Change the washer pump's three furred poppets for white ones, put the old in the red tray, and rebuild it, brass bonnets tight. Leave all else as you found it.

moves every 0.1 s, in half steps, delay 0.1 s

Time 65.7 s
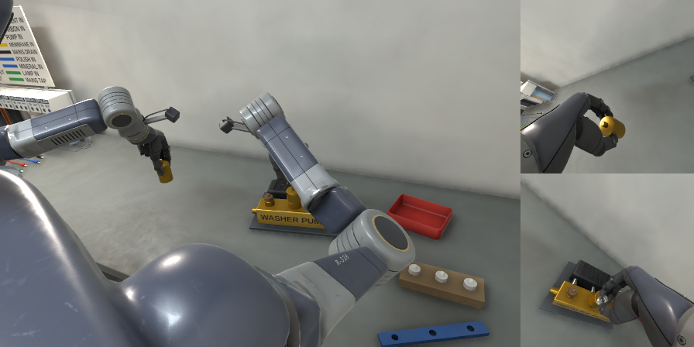C531 R509609428500600500543500590007t515534624i524559626m506554625r490541557l479540553e534590344 L426604450500600500505500400031t515475624i524430625m506429625r490457556l478459551e351562402

R581498439500510500500m500498499r500501499l500501499e546518444
R581500439500510500500t503512497r500502499l500501499e541518443
R584506439499512501500m500497499
R584510439499512501500
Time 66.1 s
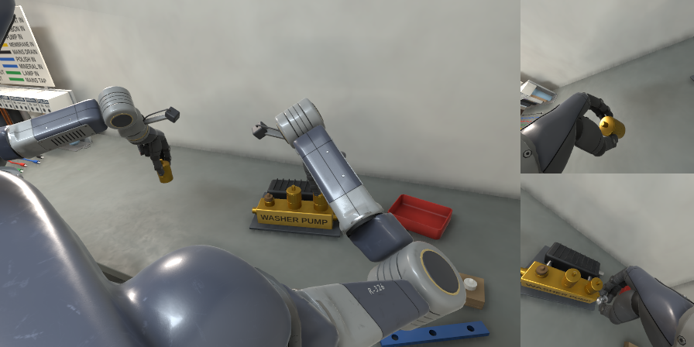C531 R528609415500600501550499586007t515534624i524559626m506554625r490542556l478541551e545594331 L426604450500600500505500400031t515475624i524430625m506429625r490457556l478459551e351563402

R581514439500512500500i498490497
R579518440499510499500e521524434
R581518442499510499500e518518435
R581518442500512500500e514518436
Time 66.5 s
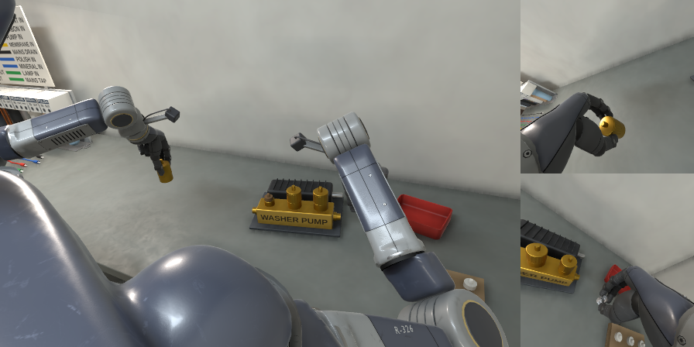C531 R546613402500600500558500582007t515534625i524559626m506554625r490543556l478542551e550600317 L426604450500600500505500400031t515475624i524430625m506429625r490457556l478459551e351563402

R579518440500512500500e510520438
R579518440500512500500e506520442
R579518440500512500500e502518443
R581518442499510499500e500514448
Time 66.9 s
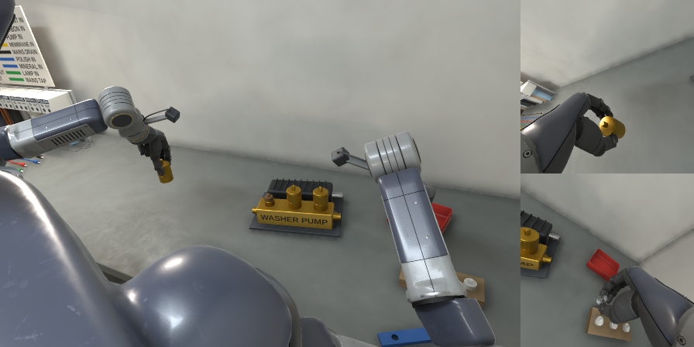C531 R564617389500600500565500576007t515534625i524559626m506554625r490543556l478542551e553605302 L426604450500600500505500400031t515475624i524430625m506429625r490457556l478459551e351563402

R581518442499510499500e498512451
R579518440500512500500e496512452
R579518440500512500500e495510456
R575522445500510500500t503512496m500498499e494510463
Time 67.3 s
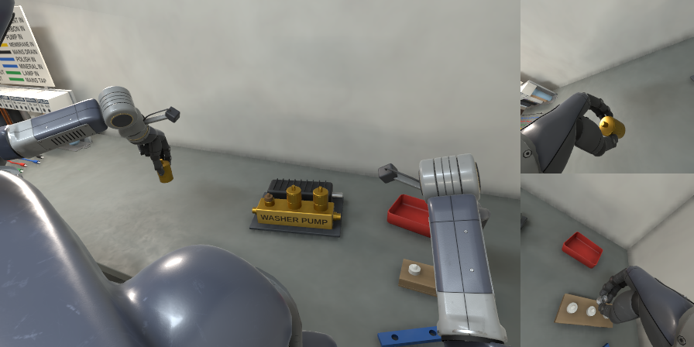C531 R582622376500600500571500570007t515534625i524559626m506554625r490543556l478542551e552608290 L426604450500600500505500400031t515475624i524430625m506429625r490457556l478459551e351562402

R553530459500506500500e491514472
R528538477e487518482
R510528490e491512492
R500510497
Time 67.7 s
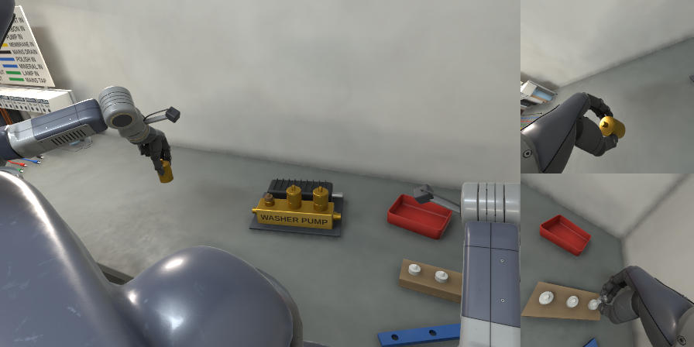C531 R592629368499600500574501568007t515534624i524559626m506554625r490543556l478542551e550611284 L426604450500600500505500400031t515475624i524430625m506429625r490457556l478459551e351563402

hold
R499498499
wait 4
R497498500
Ri498489496m500499500
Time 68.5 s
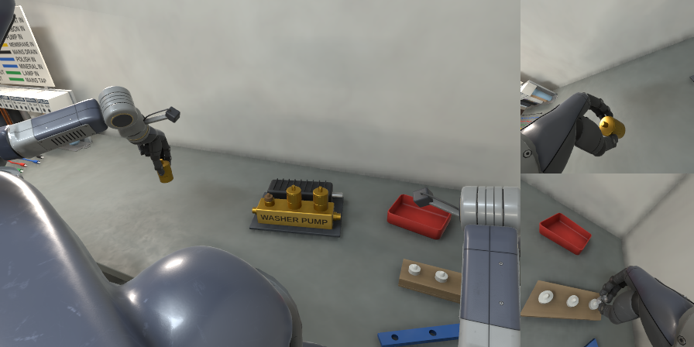C531 R592629368500600500574500568007t515534624i524559626m506554625r490543556l478542551e549611283 L426604450500600500505500400031t515475624i524430625m506429625r490457556l478459551e351563402

hold
hold
R496514499
R496526499
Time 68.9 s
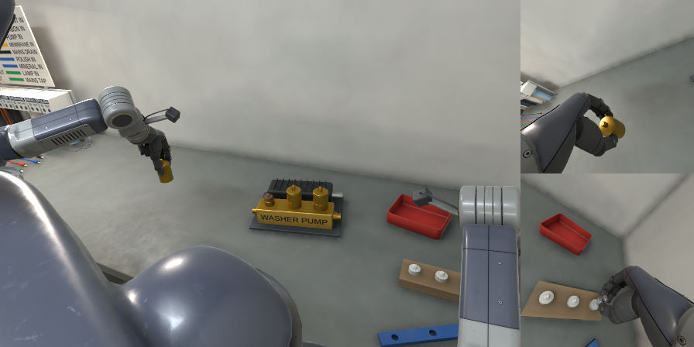C531 R592629369500600500574500568007t515534624i524559626m507554625r490543556l478542551e549611284 L426604450500600500505500400031t515475624i524430625m506429625r490457556l478459551e351563402

R499526499
R499520499t502509497i499492497
R497512497t501503499i500497499m500499500
Rt500499500i500501500m500501500
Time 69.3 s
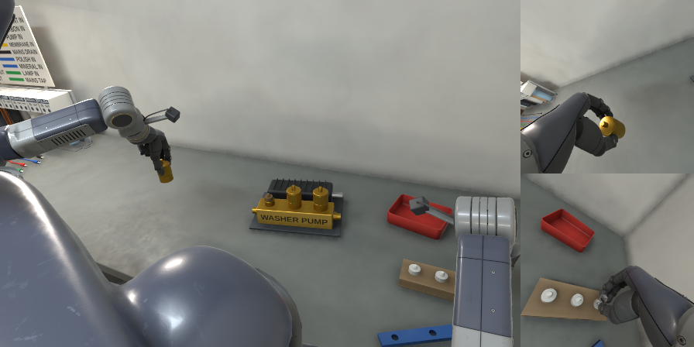C531 R591634369500600500574500568008t515534624i524559626m507554625r490543556l478542551e547614283 L426604450500600500505500400031t515475624i524430625m506429625r490457556l478459551e351563402

R500506497t500498500i499502500m500502500
Rt500497500i499503500m500504500
Rt500496500i499504500m500505500
Rt500494500i500506500m500510500r500498504l500498504 Lt502485496i498509498m500508497
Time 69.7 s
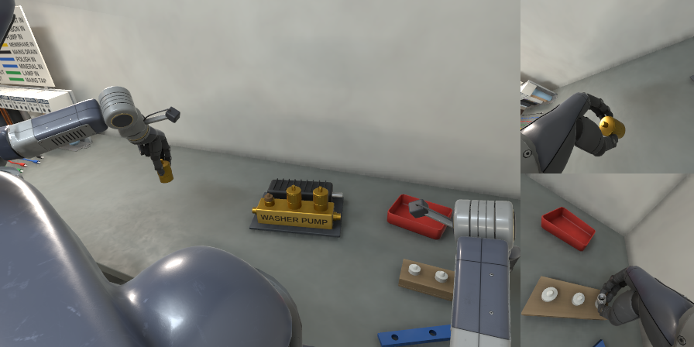C531 R591636369500600500574500568013t515531624i524562626m507556625r490543556l478542551e547615283 L426604450500600500505500400031t515475624i524430625m506429625r490457556l478459551e351563402

Rt500497500r500499504l500499503
Ri500502499r500498507l501498506
R499494499l501499504
R499474499r500499505l501499504 Lt501483496
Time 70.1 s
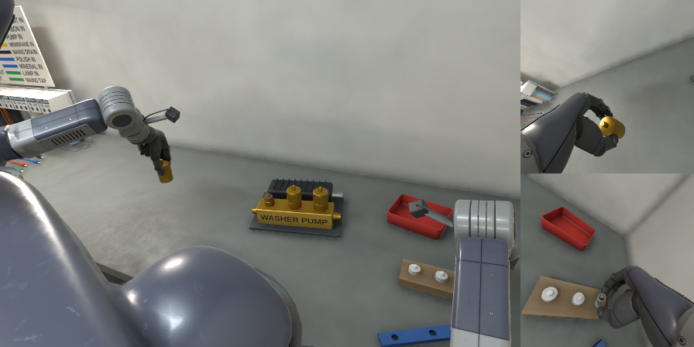C531 R591635369500600500574500568025t515527624i524567626m507566625r490541561l478540555e547615283 L426604450500600500505500400031t516475624i524430625m506430625r490457556l478459551e351563402

R497452500501498499500r500500502
R482440510501494499500r500500502
R462442525500490500500t500497500i500502500m500503500l500500501e523468522
R441458541500490500500e518474531
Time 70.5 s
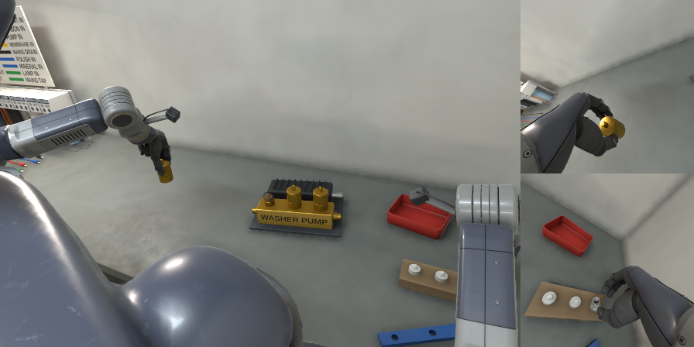C531 R590627370500600500572500569025t515527624i523567625m507566625r490540565l479539559e550611285 L426604450500600500505500400030t516475624i524430625m506430625r490457556l478459551e351563402

R423472551500490500500t500498500i500502500e509486542 L499498499500502500500
R415480557500488500500e505488549 Lt501484496
R416480558500488500500e504486554
R418480557500490500500e503484558
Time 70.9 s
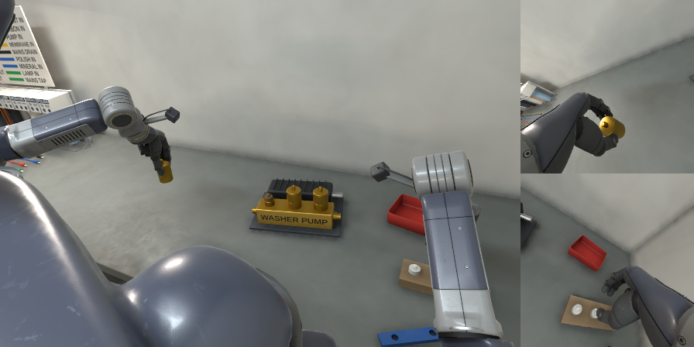C531 R574620381500600500566500575030t515524624i523569625m507569625r490540566l479539560e552607293 L426604450500600500504500400030t516475624i524430625m506430625r490457556l478459551e351563401

R416480555500490500500e500482561
R415478557501488501500e497480564
R416478555501488501500e493478565
R416480555500488500500e487478568
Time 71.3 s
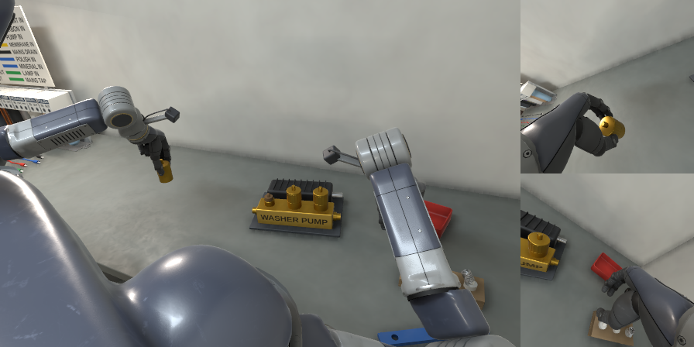C531 R556615395501600500560500580030t515524624i523569625m507569625r490540566l479539560e553603306 L426604450500600500504500400031t516475624i524430625m506430625r490457556l478459551e351563401

R418480557500490500500e483476570
R418482557501490501500e480474570
R418482557500488500500
R416486555500488500500
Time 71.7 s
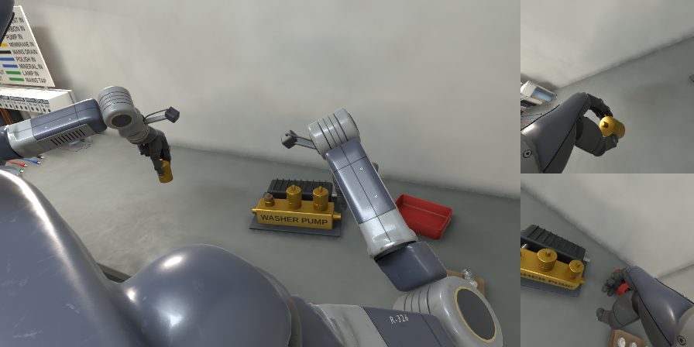C531 R537611408500600500553500585030t515524624i523569625m507569625r490540566l479539560e549598321 L426604450500600500504500400031t516475624i524430625m506430625r490457556l478459551e351563401

R416490555501490501500
R416494555501490501500 Lt500485496m501507498
R416498555500488500500e457474559
R418498557501488499500
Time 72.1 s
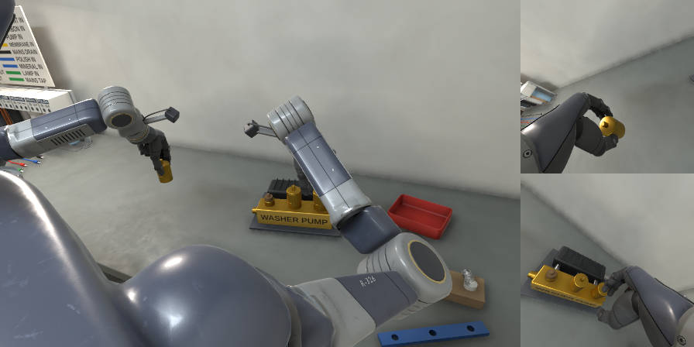C531 R518609422500600499545501589030t515524624i523569625m507569625r490540566l479539560e541593336 L426604450500600500504500400031t515475624i524430625m506430625r490457556l478459551e351563401

R419502555503490500500
R425516550501494501500
R437532542
R464552523
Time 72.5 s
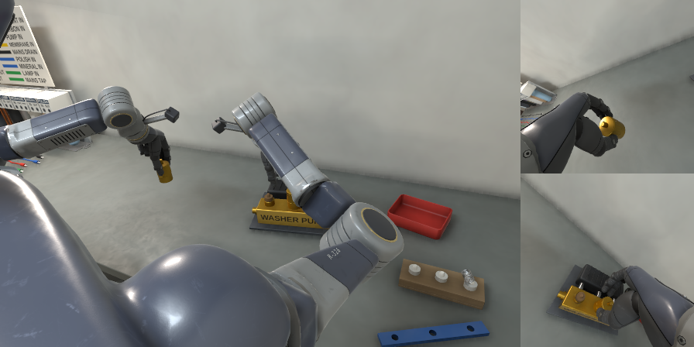C531 R500611435500600499539501592030t515524624i523569625m507569625r490540566l479539560e529589348 L426604450500600500504500400031t515476624i524431625m507430625r490457556l478459551e351563401

R490566504t500505500i500497500m500495500e493528493
R501562496t500506500i500496500e503528486
R503546494i500496500m500494500e501522490
R501524496t500505500i500496500m500494500
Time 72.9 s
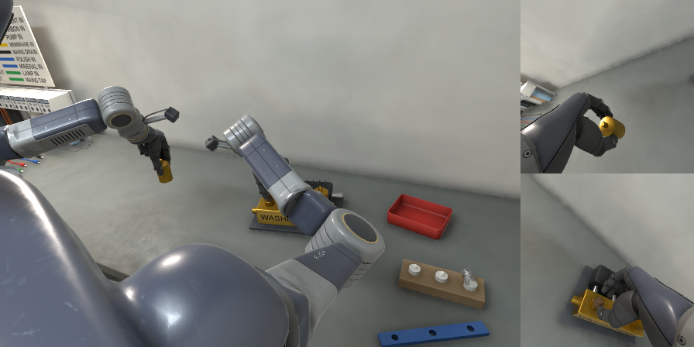C531 R495624438500600499539500592023t515528624i523567625m507566626r490540566l479539560e526593349 L426604450500600500504500400031t515476624i524431625m507430625r490457556l478459551e351562402

R500506497t500504500i500496500m500494500
Rt500499500i500496500m500499500
R500500497t500502499i500499500m500498499
Rt501507498i500499499m500496498r500500499l500500499
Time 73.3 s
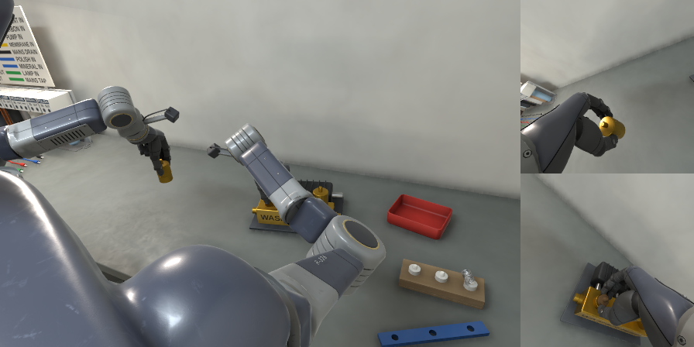C531 R496627438500600500539500592017t515530625i524563626m507561626r490540566l479539560e526595348 L426604450500600500504500400031t515476624i524431625m507430625r490457556l478459551e351563401

Rt501512497i500497499m499494498r500500497l501500498
R500496497t501514496i499495498m499493497l501500497 Lt502485497i499508499
R500478497r500500497
R500456497t502511497r500500497l501500497 Li499508498
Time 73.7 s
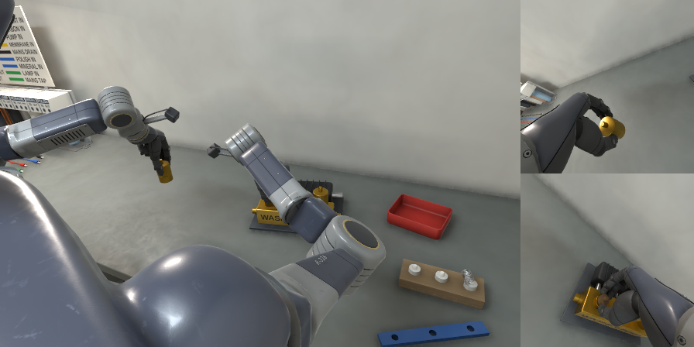C531 R496627438500600500539500592015t514532624i524563625m506561626r490540564l479539558e526595348 L426604450500600500504500400031t515476624i524431626m507430625r490457556l478459551e351563401

R503440497r500500497 Lt502486497i499507498m499506498
R510438496m500494498r500500497l500501498 Lt502488497i499506498m499505498
R531444494r500500497l500500498 Lt502489498i499505499
R555452492 Lt501490498m500504499
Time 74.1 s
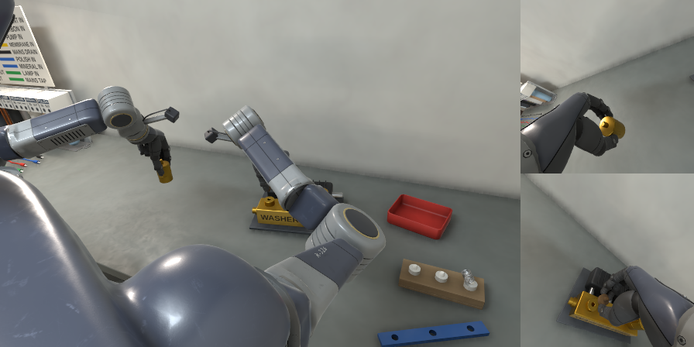C531 R496616438500600500539500592014t515532624i523563625m506560625r490540560l479539555e526590350 L426604450500600500504500400031t516476624i524430626m506430625r490457556l478459551e351563401

R579470490500504500500r500501498l500501498e536482482 Lt501487497i499507498m501505498
R595488488500510500500
R602496487500512500500
R600500488500512500500r499501499l500501499 Lt501486497m500506499
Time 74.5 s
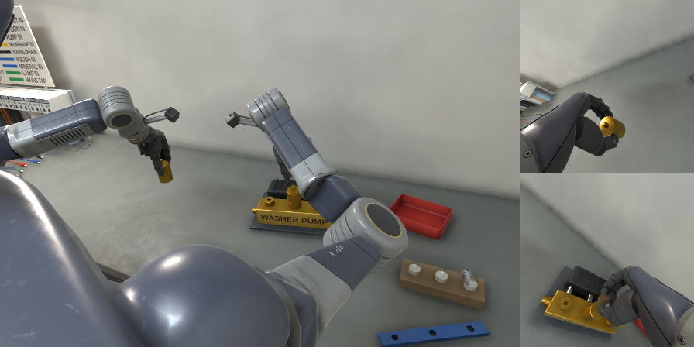C531 R512609437500600500542500591014t515532624i523563625m506560625r490541558l479540552e533587346 L426604450500600500504500400031t516476625i524430625m506430625r490457556l478459551e351563401

R600500488500510500500 Lt501484496i499508498m500507498
R600500488501510499500
R600504488501512499500t500511497r500501499l500501499e526494475
R599512487500512500500e524494478 Lt501485496
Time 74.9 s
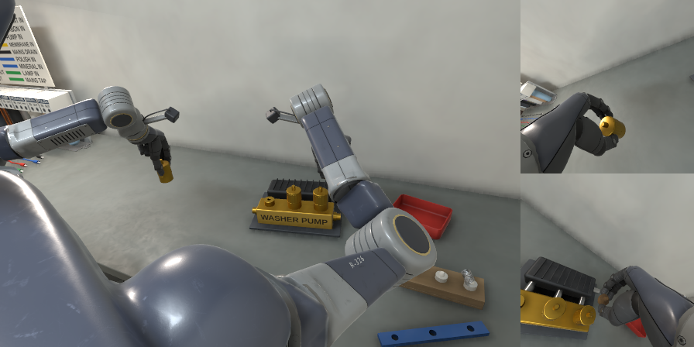C531 R535609435500600500549500587014t515532624i523563625m506560625r490541557l478541551e540587340 L426604450500600500504500400031t516475624i524430625m507430625r490457556l478459551e351563401

R597520488500512500500e517502480
R595528488501512499500e514504483
R595532488501510499500
R595534488500510500500
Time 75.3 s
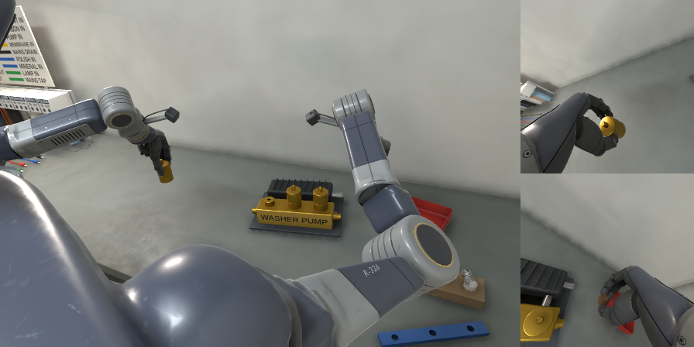C531 R557614432500600500557500582014t515532624i523563625m506560625r490542556l478542551e544587335 L426604450500600500504500400031t516475624i524430625m507430625r490457556l478459551e351563401

R592534488501512501500
R587532490501512499500
R568534490501512499500
R541534492501510499500
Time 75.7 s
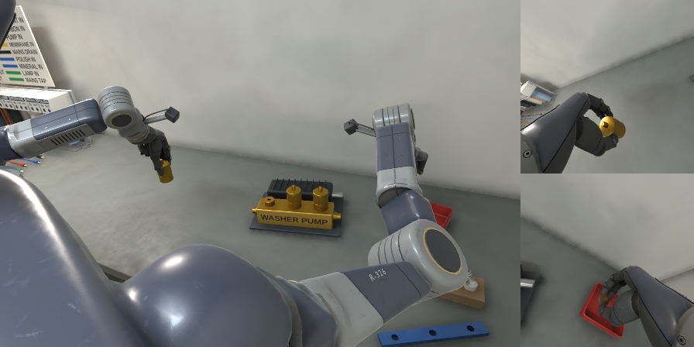C531 R578622430500600500564501577014t515532624i523563625m506560625r490542556l478542551e545587334 L426604450500600500504500400031t516475624i524430625m507430625r490457556l478459551e351563401

R517524494501506499500
R503510497
hold
hold
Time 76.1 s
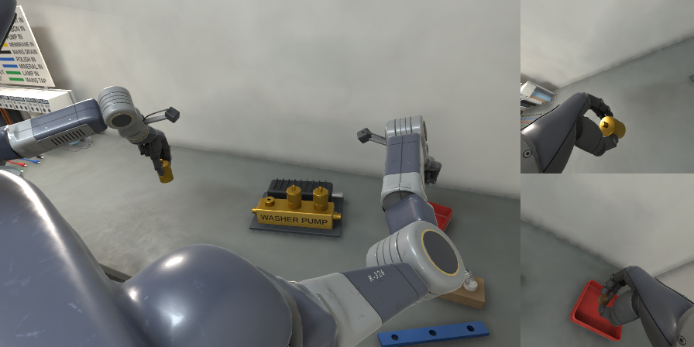C531 R583627430500600500568500574014t515532624i523563625m506560625r490542556l478542551e545588334 L426604450500600500504500400031t516475624i524430625m507430625r490457556l478459551e351563401

hold
R499516499
R497534500
R497544500
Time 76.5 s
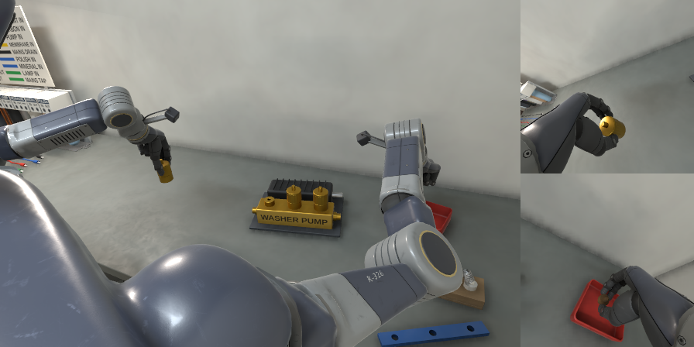C531 R583630430500600500568500574014t515532624i523563625m506560625r490542556l478542551e544589335 L426604450500600500504500400031t516475624i524430625m507430625r490457556l478459551e351563401

R499544501
R499540499
R500532497t501508498i499496499m500496498r500501500
R500516497t500503500i500499500m500499500
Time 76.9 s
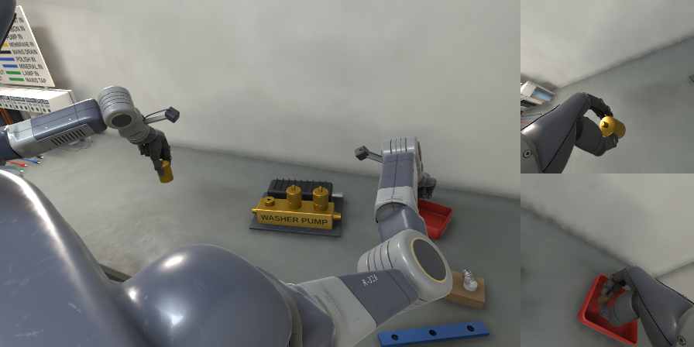C531 R583640431500600500568500574015t515532624i523563625m506560625r490542556l478542551e542593335 L426604450500600500504500400031t516475624i524430625m507430625r490457556l478459551e351563401

R498504496t500499500i500501500m500501500r500499500
Rt500498500i500502500m500502500r500499500
Rt500498500i500503500m500503500
Rm500502500
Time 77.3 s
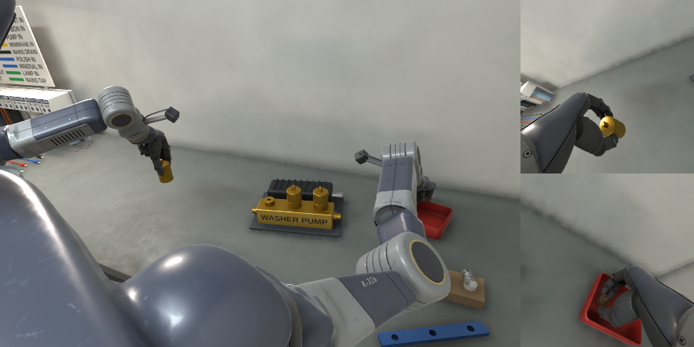C531 R583641431500600500568500574019t515530625i523565625m506562626r490542556l478542550e542593335 L426604450500600500504500400031t516475624i524430625m507430625r490457556l478459551e351563401

Ri500501500m500504500r500500502l500499501
Rt500499500i500499500r500499504l500499503
Ri500499500r500497504l501498506
Rr500499506l500499504
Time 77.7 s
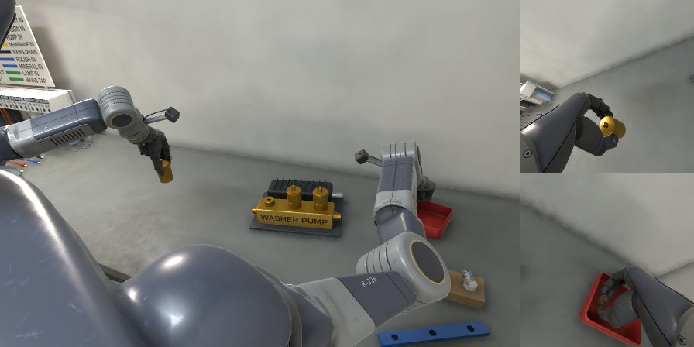C531 R583641431500600500568500574022t514529625i524566625m506566626r490541559l478541553e542593335 L426604450500600500504500400031t516475624i524430625m507430625r490457556l478459551e351563401

Rl500500502
R498498496m500499500r500501503l500500502
Rr500500502
Rr500500502
Rl500500502
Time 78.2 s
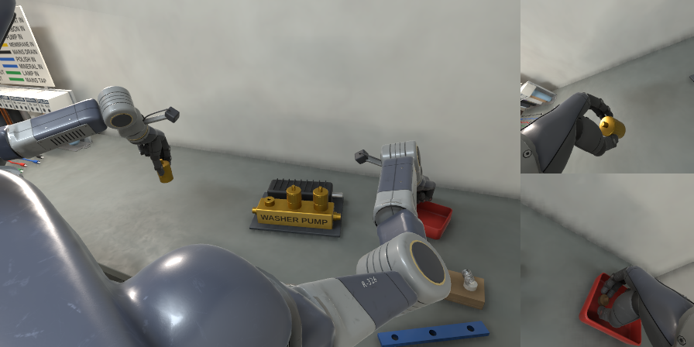C531 R583641431500600500568500574022t514528625i524565625m506566626r490540565l478540557e542593335 L426604450500600500504500400031t516475624i524430625m507430625r490457556l478459551e351563401

R500484497
R500460497l501500501e509478503
R500440489l501499501
R502430474500502500500
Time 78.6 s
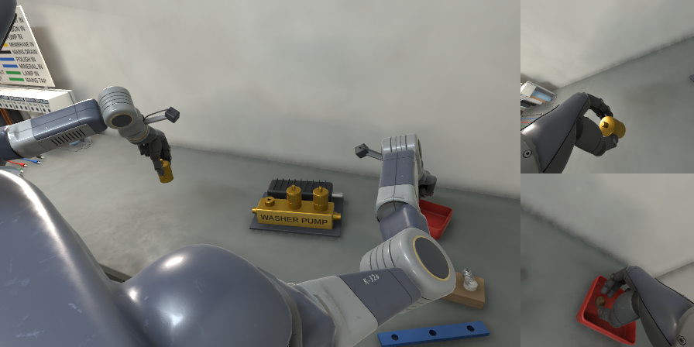C531 R583635431501600500567499574022t514528625i524565625m506566626r490540566l478540559e543591335 L426604450500600500504500400031t516475624i524430625m507430625r490457556l478459551e351563401

R506444453t501496500i500504501m500504500
R513472423499504501500
R515492404i500503500
R515498401500504500500t500499500
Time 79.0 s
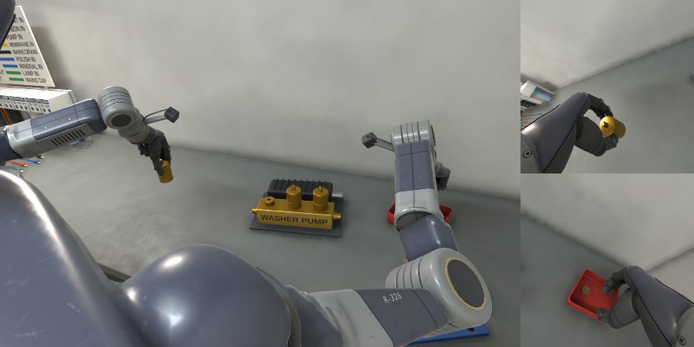C531 R584626418500600500569500572029t515525625i524569626m506569626r490540566l479539560e549592326 L426604450500600500504500400031t516475624i524430625m507430625r490457556l478459551e351563401

R515500401e521532418
R515502401499502501500
R515502401499504501500
R514500402
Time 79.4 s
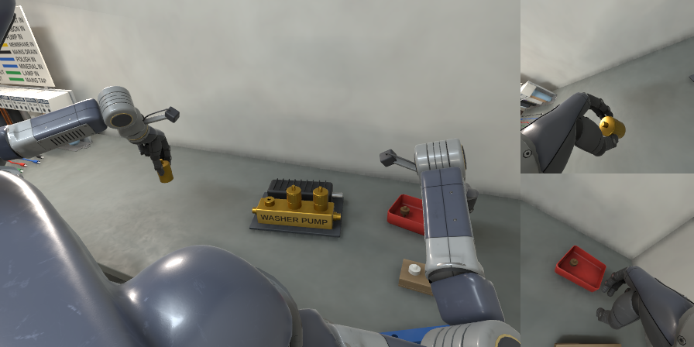C531 R588626396501600500571499570030t515524625i524569625m506569626r490540566l479539560e554601307 L426604450500600500504500400031t516475624i524430625m507430625r490457556l478459551e351563401

R514500402499502501500
R514500402499504501500
R512504415500504500500e489520437
R507514438500504500500
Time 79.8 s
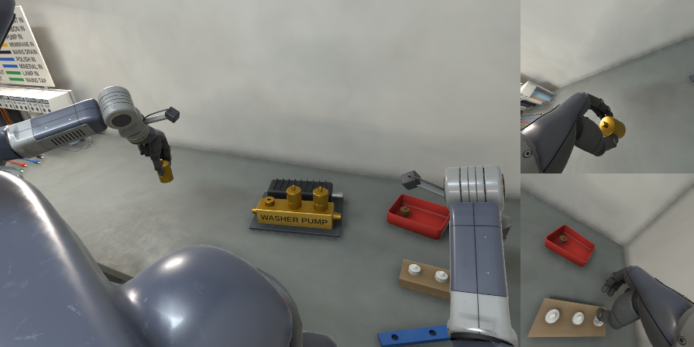C531 R591626375500600500573500568030t515524625i524569625m506570626r490540566l479539560e552608290 L426604450500600500504500400031t516475624i524430625m507430625r490457556l478459551e351563401

R504516465
R503510486
R500504497
hold
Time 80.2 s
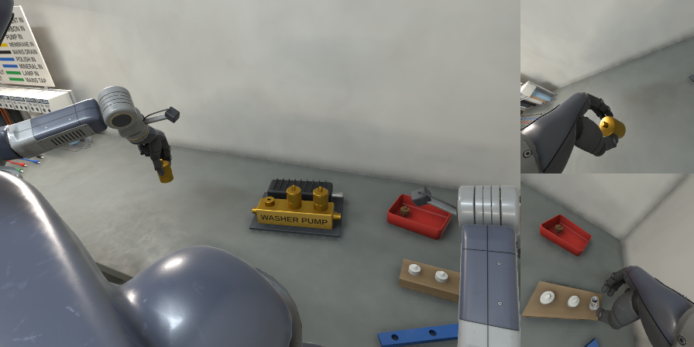C531 R591629369500600500574500567030t515524625i524569625m506570626r490540566l479539560e549611283 L426604450500600500504500400031t516475624i524430625m507430625r490457556l478459551e351563401

hold
hold
R500514497
R498530496
R498534496
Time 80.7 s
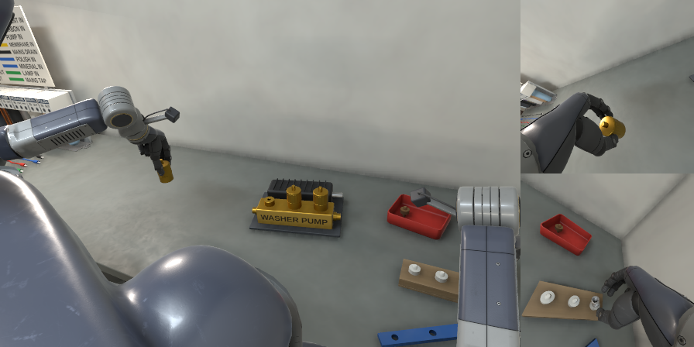C531 R591630369500600500574500567030t515524625i524569625m506570626r490540566l479539560e549612283 L426604450500600500504500400031t516475624i524430625m507430625r490457556l478459551e351563401

R500534497t500505500i500496500m500495500
R500530497t500506500i500495500m500494500
R499522499t500506500i500495500m500494500
R499510499t500505500i500495500m500494500
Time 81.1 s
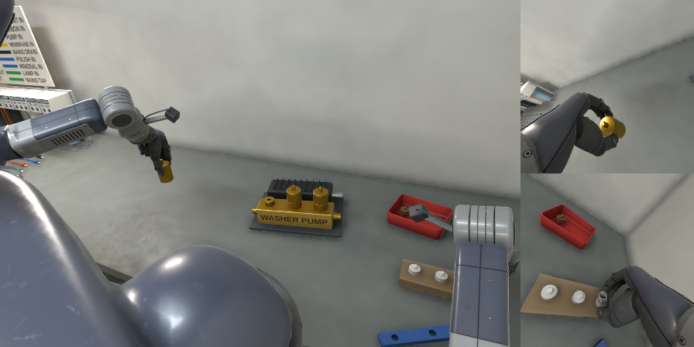C531 R591638368500600500574500567023t515528625i524566625m506566626r490540566l479539560e546616282 L426604450500600500504500400031t516475624i524430625m507430625r490457556l478459551e351563401

Rt500505500i500495500m500494500
Rt500500499i500495500m500499499
Rt500505498i500498499m500497498
Rt501510497i499497498m500495497r500500498l500500498
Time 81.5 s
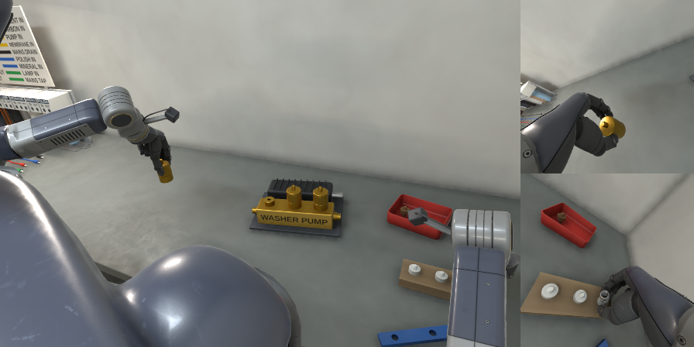C531 R591639368501600500574499567016t515530625i524562626m506562626r490540566l479539560e545616282 L426604450500600500504500400031t516475624i524430625m507430625r490457556l478459551e351563401

Rt501514496i499496498m500494498r500500497l501500497
R500498497r500500497
R500480497t501512497i499495499r500500497l501501497
R499458499r500500497
